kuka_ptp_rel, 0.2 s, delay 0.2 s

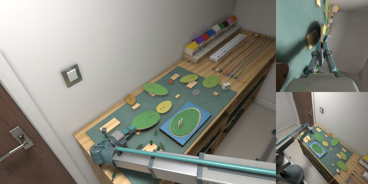R joints -27 75 150 148 -71 -106 21, 725 107 897, 9 -97 -23, 2 -23 97, 6. Torso joints 659. Base. Camera 246 444 1696, 57 -47 -68, -69 -72 -7

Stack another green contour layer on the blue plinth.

PTP_REL {A1 0.00, A2 0.08, A3 -0.2, A4 -0.2, A5 -0.02, A6 -0.03, A7 -0.08}
GRIP(0.0)
